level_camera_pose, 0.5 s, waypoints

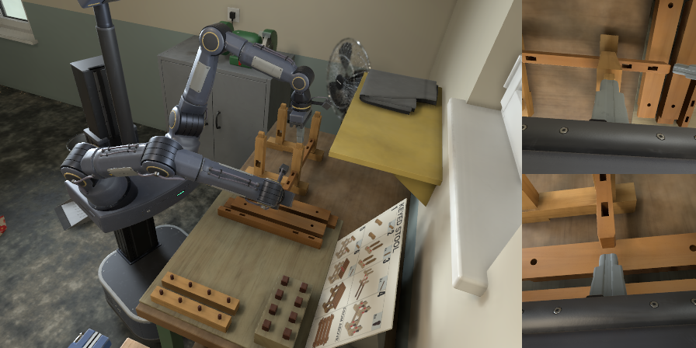R 119 839 927, 27 68 68, 93 0 -38, 0. L 179 690 1075, 9 99 -4, -38 0 -92, 0. Base. Camera 928, 3 62 78, 100 -5 0
R530710482527568568593500462000 L545672519509599496462500408000 B500500500

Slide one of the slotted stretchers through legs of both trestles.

R532710488 L545674519509599496462500408000
